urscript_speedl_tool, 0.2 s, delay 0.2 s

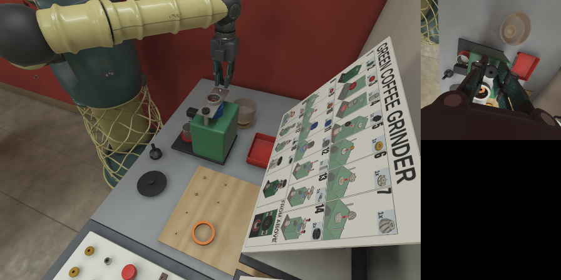R 39 445 685, 0 100 0, 92 0 -40, 22. Camera 1491, -1 75 66, 100 2 0

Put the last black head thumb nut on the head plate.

speedl(in_tool([-0.011, -0.003, 0.003, 0.00, 0.00, 0.00]), a=5)
rq_move(230)
